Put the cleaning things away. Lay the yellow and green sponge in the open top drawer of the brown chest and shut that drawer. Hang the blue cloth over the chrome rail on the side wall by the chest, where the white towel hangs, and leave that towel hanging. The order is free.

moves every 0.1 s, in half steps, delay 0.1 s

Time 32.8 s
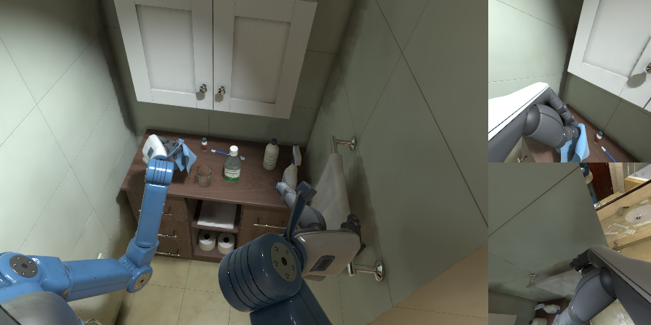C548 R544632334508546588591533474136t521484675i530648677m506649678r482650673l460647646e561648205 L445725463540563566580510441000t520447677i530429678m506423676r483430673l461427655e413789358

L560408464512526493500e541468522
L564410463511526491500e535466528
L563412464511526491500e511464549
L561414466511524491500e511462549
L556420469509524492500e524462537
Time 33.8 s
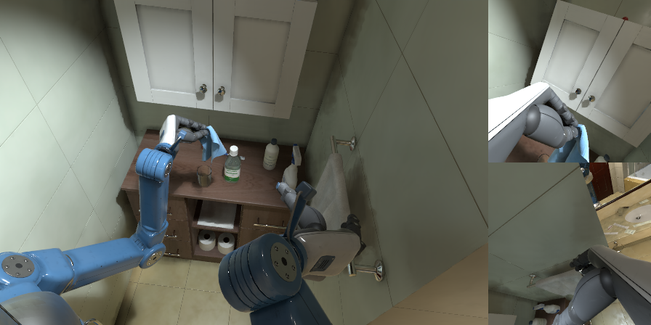C548 R544632334508546588591533474136t521484675i530648677m506649678r482650673l460647646e561648205 L473687447568547556556514419000t520446677i530429678m506423676r483430673l461427655e424773374

hold
hold
L499498498502500499500
hold
hold
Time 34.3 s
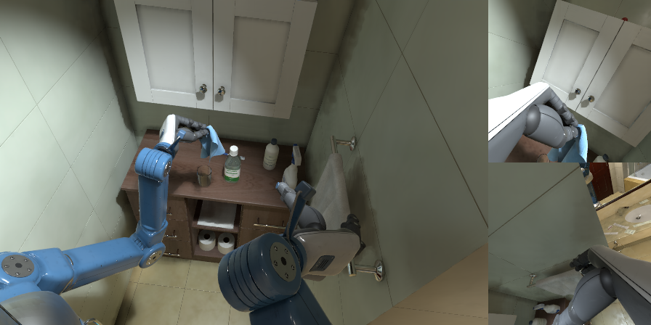C548 R544632334508546588591533474136t521484675i530648677m506649678r482650673l460647646e561647205 L473687448569547555556514418000t520446677i530429678m506423676r483430673l461427655e424773374

hold
hold
hold
hold
hold
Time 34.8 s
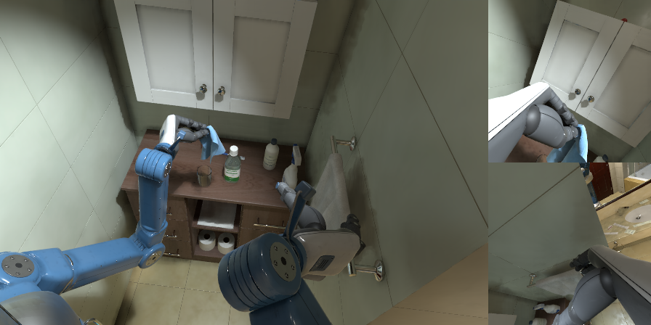C548 R544632334508546588591533474136t521484675i530648677m506649678r482650673l460647646e561647205 L473687447569546556556514418000t520446677i530429678m506423676r483430673l461427655e424773374

hold
hold
hold
hold
hold
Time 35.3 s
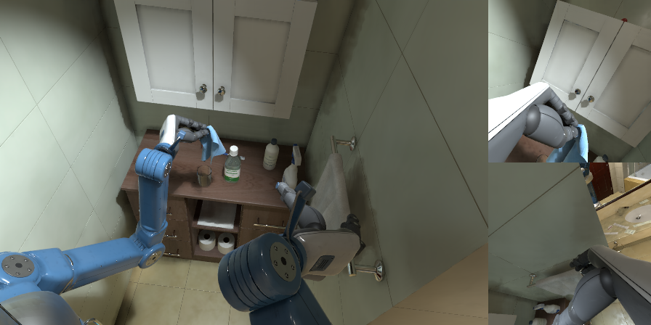C548 R544632334508546588591533474136t521484675i530648677m506649678r482650673l460647646e561647205 L473687448569546556556514418000t520446677i530429678m506423676r483430673l461427655e424773374

hold
hold
hold
hold
hold
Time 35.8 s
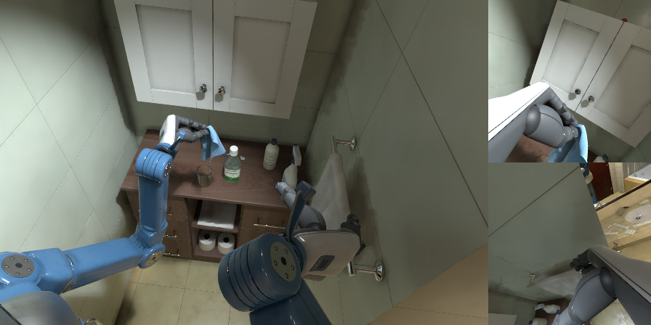C548 R544632334508546588591533474136t521484675i530648677m506649678r482650673l460647646e561647205 L473687448569546556556514418000t520446677i530429678m506423676r483430673l461427655e424773374

hold
hold
hold
hold
hold
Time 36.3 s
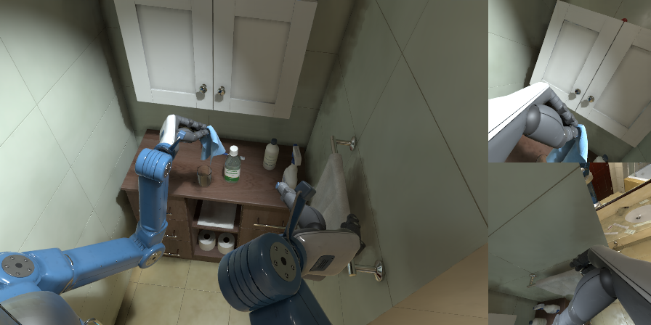C548 R544632334508546588591533474136t521484675i530648677m506649678r482650673l460647646e561647205 L473687447569546556556514418000t520446677i530429678m506423676r483430673l461427655e424773374

hold
hold
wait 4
L511478491500504500500
L526452482498510501500
L546426472499516503500
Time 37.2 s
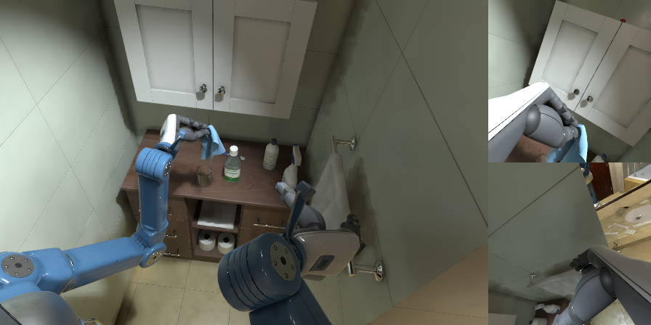C548 R544632334508546588591533474136t521484675i530648677m506649678r482650673l460647646e561647205 L475685447570546554555514417000t520446677i530429678m506423676r483430673l461427655e425772374

L555414467500518504500e559426532
L560406464502520503500e561418531
L558404465501520502500e561414524
L558404465501522502500e560410518
L557404463501522502500
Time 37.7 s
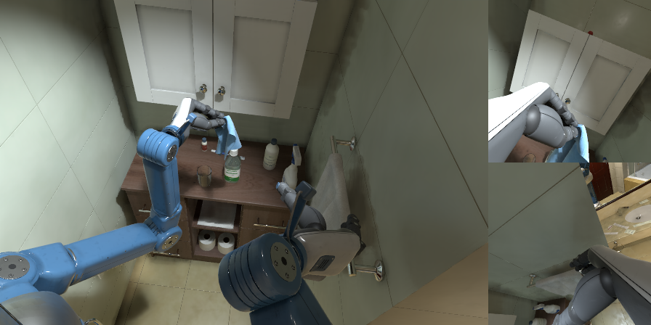C548 R544632334508546588591533474136t521484675i530648677m506649678r482650673l460647646e561648205 L488666439576548544542515411000t520446677i530429678m506423676r483430673l461427655e440753381

L557404463501522502500
L560404464501522502500
L560404464501522502500
L558406465501522502500
L558404465501520502500e539412495
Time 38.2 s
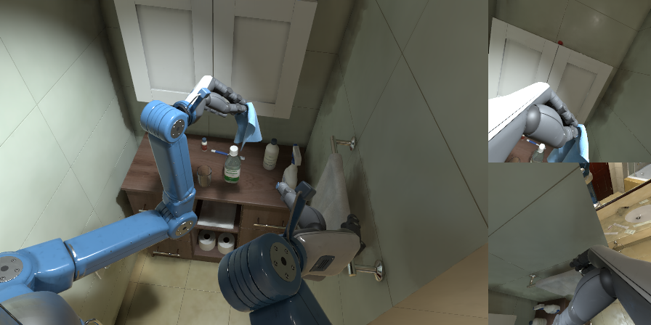C548 R544632334508546588591533474136t521484675i530648677m506649678r482650673l460647646e561648205 L506640428581551528523516404000t520446677i530429678m506423676r483430673l461427655e455729382

L559404467501520502500e529414499
L561404466502520499500e507410519
L563408464502522499500e487412536
L563414464502520499500e471412548
L567418464500522500500e465414547
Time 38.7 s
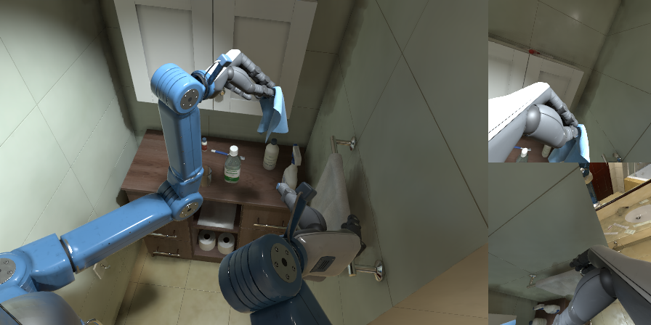C548 R544632334508546588591533474136t521484675i530648677m506649678r482650673l460647646e561648205 L521620419583553515507517402000t520446677i530429678m506423676r483430673l461427655e460704385

Re502506503 L572428464500522500500e465416540
L576436463500522500500e468422531
L579446461502520499500e467424527
L581452460501518497500e470426520
L584462461499518498500e472430515
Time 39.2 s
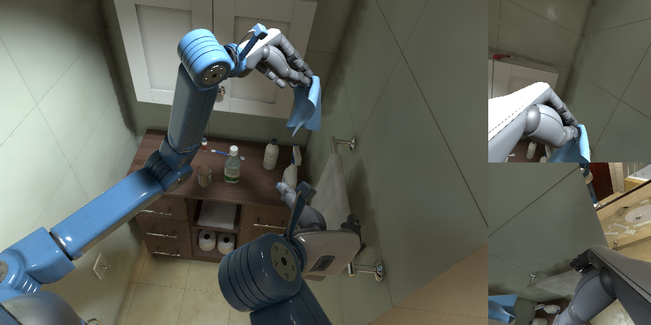C548 R544632334508546588591533474136t521484675i530648677m506649678r482650673l460647646e561647205 L543602408583556500488518402000t520446677i530429678m506423676r483430673l461427655e452680394

L585470463499516498500e475434508
L584480465501516497500e482442501
L581488468501514497500e502460485
L576492475499510498500e522476470
L574498479499506498500e534488463
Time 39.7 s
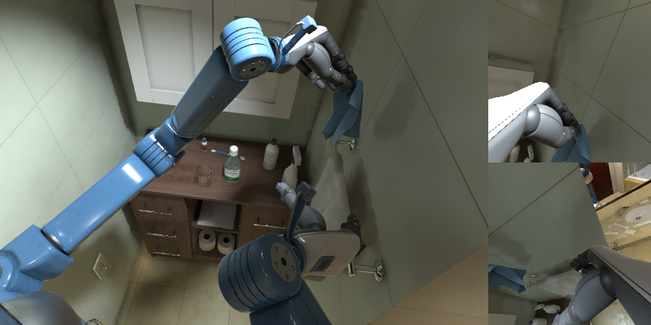C548 R544632334508546588591533474136t521484675i530648677m506649678r482650673l460647646e561648205 L565597399581558490476517405000t520446677i530429678m506423676r483430673l461427655e447663394

L566500486500504496500e531494467
L559506490
L553510496
L548516499
L533536501
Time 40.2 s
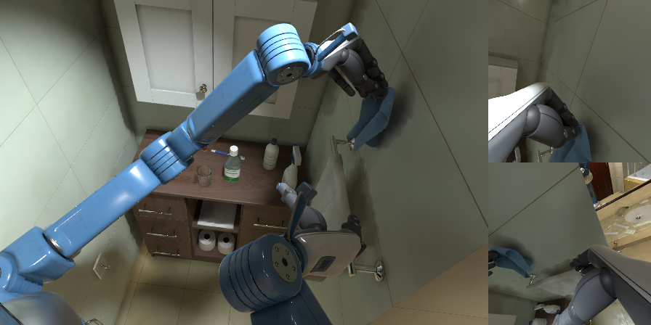C548 R544632334508546588591533474136t521484675i530648677m506649678r482650673l460647646e561648205 L581598395581557487473517405000t520446677i530429678m506423676r483430673l461427655e454658386

L518556506
L503568510
L497572511
L496570509e492560526
L497570507
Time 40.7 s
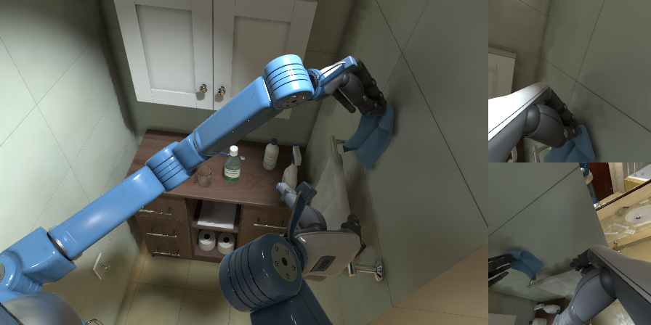C548 R544632334508546588591533474136t521484675i530648677m506649678r482650673l460647646e561648205 L585613397582556488474518405000t520446677i530429678m506423676r483430673l461427655e456670388

L496570505
L492570507
L483562510
L467552515
L442536521
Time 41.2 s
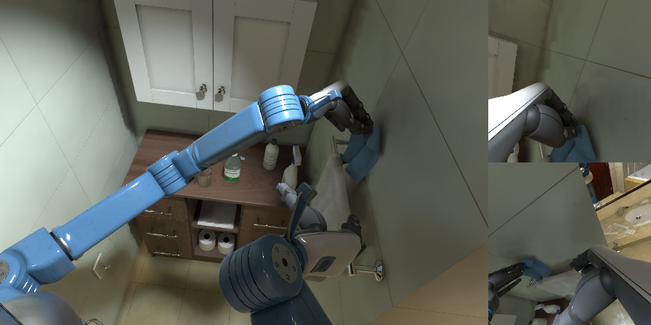C548 R544632334508546588591533474136t521484675i530648677m506649678r482650673l460647646e561647205 L584630398582556488474518405000t520446677i530429678m506423676r483430673l461427655e453685394

L426520521
L419516521
L422526517e463550527
L428538513e462554525
L435548512
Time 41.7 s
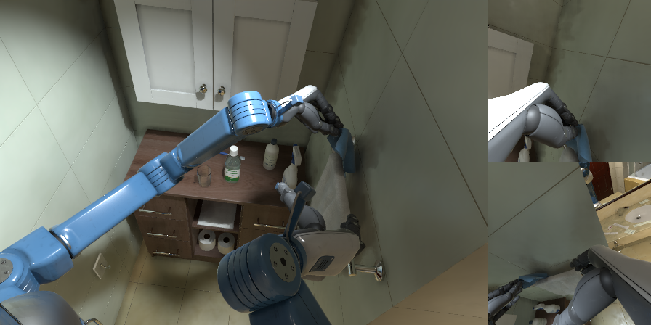C548 R544632334508546588591533475136t521484675i530648677m506649678r482650673l460647646e561647205 L568636403582555488474518405000t520446677i530429678m506423676r483430673l461427655e443697402

L442554509
L449562505
L462570502
L473574502
L487578501e467560504
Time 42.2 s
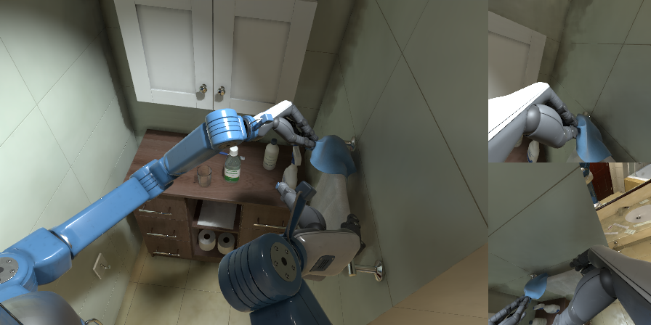C548 R544632334508546588591533475136t521484675i530648677m506649678r482650673l460647646e561648205 L555653405582556488474518405000t520446677i530429678m506423676r483430673l461427655e432712407

L500578500e472554500
L515574498e484548493
L526568496e497542488
L532554495
L530540496
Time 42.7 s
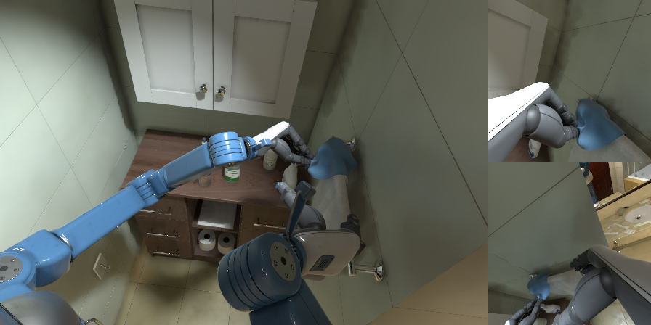C548 R544632334508546588591533474136t521484675i530648677m506649678r482650673l460647646e561647205 L558672405582556488473517405000t520446677i530429678m506423676r483430673l461427655e426725407

L519520496
hold
hold
hold
hold
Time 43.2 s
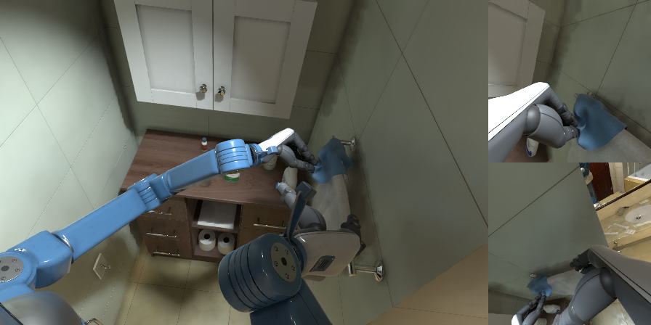C548 R544632334508546588591533474136t521484675i530648677m506649678r482650673l460647646e561648205 L561676404582556487473517405000t520446677i530429678m506423676r483430673l461427655e428729405

L497498499
hold
hold
hold
hold
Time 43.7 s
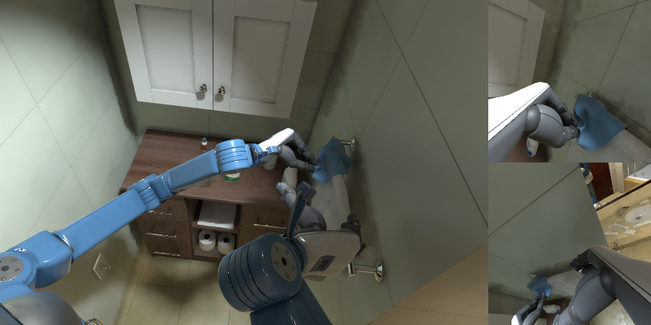C548 R544632334508546588591533474136t521484675i530648677m506649678r482650673l460647646e561648205 L561676404582556487473517405000t520446677i530429678m506423676r483430673l461427655e428729405

hold
Lt504480492i499508497m500497500r499494501l499494501
Lt502502498i500489501m500486502r500487500l499486501
Lt502518499i500474500m500486501r499469502l501479500
Lt502523501i500476500m500485502r500476501l500482500
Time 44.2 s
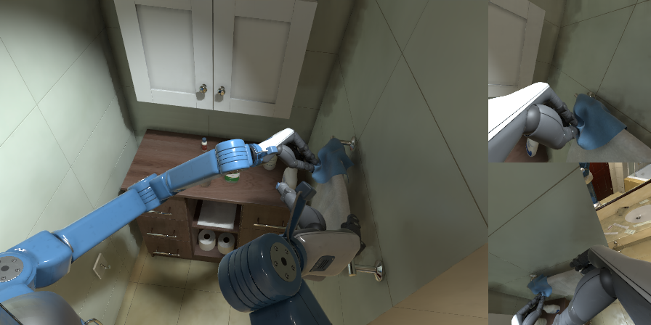C548 R544632334508546588591533474136t521484675i530648677m506649678r482650673l460647646e561648205 L561676404582556487473517405004t520445675i530425679m506415677r482421673l460418656e428729405

Lt500521501i500480499m500488501r500487499l499484499
Lt500508500r500497498l500490499
Lt500501500
Lr500498500
hold
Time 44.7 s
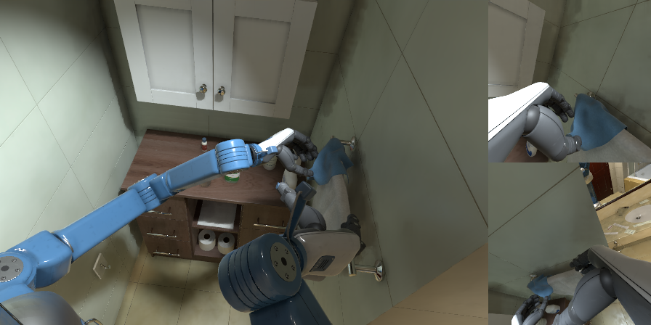C548 R544632334508546588591533474136t521484675i530648677m506649678r482650673l460647646e561648205 L561676404582556487473517405046t521467676i530400678m506400678r482400672l460398655e428729405

L495498499
L477494500
L454492505
L427484507
L409478508e447502525
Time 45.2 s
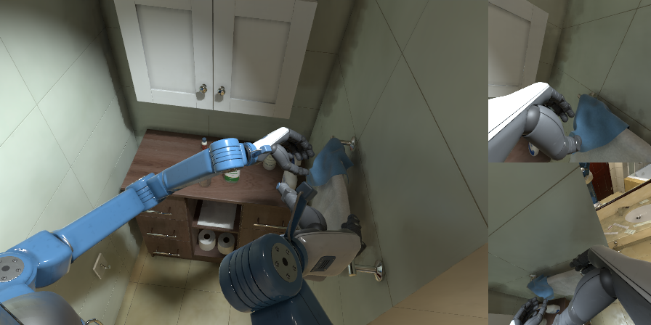C548 R544632334508546588591533475136t521484675i530648677m506649678r482650673l460647646e561648205 L556676405582556488474518405046t522467677i530400678m506400678r482400673l461397655e425729406

L396472509e439496530
L391470510e434496530
L406476507
L429480506
L462490502
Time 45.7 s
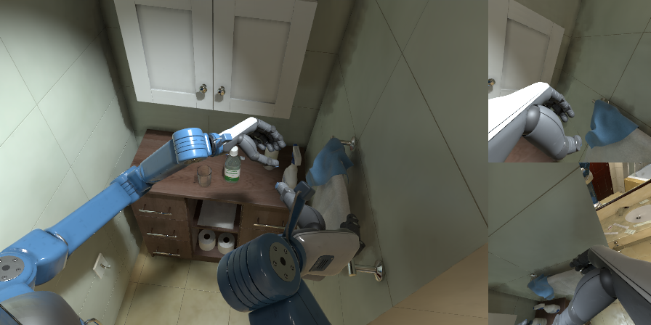C548 R544632334508546588591533475136t521484675i530648677m506649678r482650673l460647646e561648205 L532670407582556488474518405046t521467677i530400678m506400678r482400673l461397655e410730413

L486494499
hold
L499498498
hold
hold
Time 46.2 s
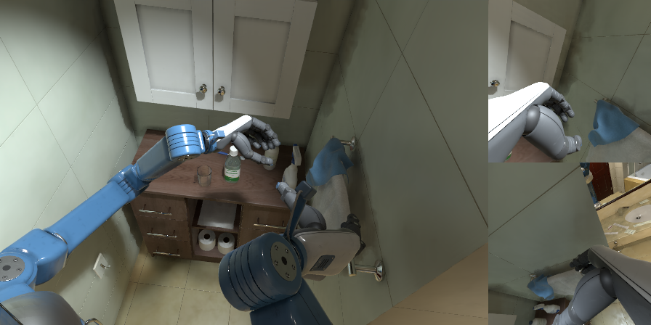C548 R544632334508546588591533474136t521484675i530648677m506649678r482650673l460647646e561648205 L529669407582556487473517405046t521467677i530400678m506400678r482400673l461397655e407729414

L496496498
L496496498
hold
L496498498
hold
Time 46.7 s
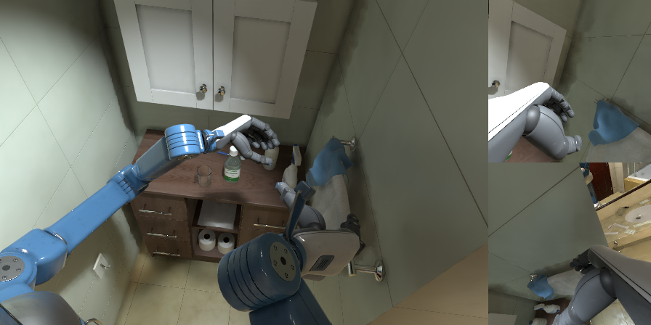C548 R544632334508546588591533474136t521484675i530648677m506649678r482650673l460647646e561648205 L529669407582556487473517405046t521467677i530400678m506400678r482400673l461397655e407729414

hold
hold
hold
hold
hold
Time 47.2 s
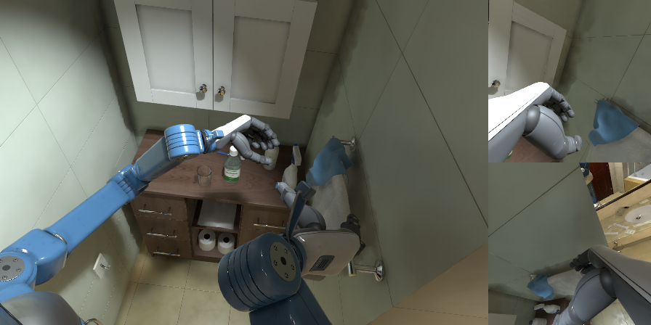C548 R544632334508546588591533474136t521484675i530648677m506649678r482650673l460647646e561648205 L528669407582556487473517405046t521467677i530400678m506400678r482400673l461397655e407729414

done
